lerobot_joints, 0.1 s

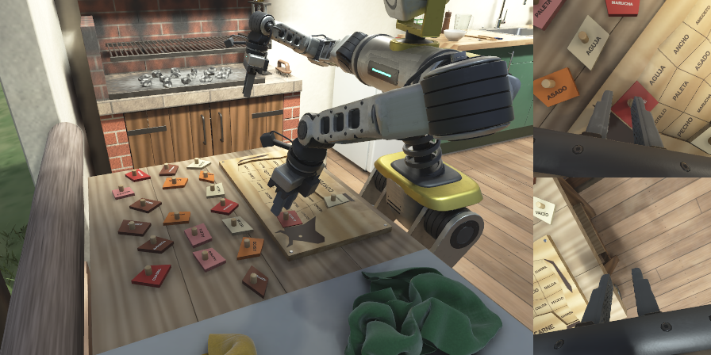R joints 137 104 -115 127 -94 101 33, 315 -422 171, 24 -4 -97, -15 -99 0, 25. L joints 109 42 -124 127 -103 45 29, 374 86 58, 20 -33 -92, -86 -50 -1, 25. Torso joints 393. Base. Camera 613 746 498, -26 -84 -47, -95 30 0
{"right_j1.pos": 137.0, "right_j2.pos": 104.0, "right_j3.pos": -115.5, "right_j4.pos": 127.3, "right_j5.pos": -94.1, "right_j6.pos": 101.0, "right_j7.pos": 32.6, "right_grip.pos": 23, "left_j1.pos": 109.3, "left_j2.pos": 42.0, "left_j3.pos": -124.2, "left_j4.pos": 127.4, "left_j5.pos": -103.4, "left_j6.pos": 44.5, "left_j7.pos": 28.8, "left_grip.pos": 22, "t1.pos": 393.4, "forward.pos": 0.0, "left.pos": 0.0, "turn_left.pos": 0.0}

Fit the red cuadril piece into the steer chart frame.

{"right_j1.pos": 137.0, "right_j2.pos": 103.9, "right_j3.pos": -115.5, "right_j4.pos": 127.3, "right_j5.pos": -94.0, "right_j6.pos": 101.0, "right_j7.pos": 32.6, "right_grip.pos": 23, "left_j1.pos": 109.6, "left_j2.pos": 44.6, "left_j3.pos": -122.9, "left_j4.pos": 120.1, "left_j5.pos": -93.9, "left_j6.pos": 43.2, "left_j7.pos": 15.2, "left_grip.pos": 22, "t1.pos": 393.3, "forward.pos": -0.1, "left.pos": 0.0, "turn_left.pos": 0.0}
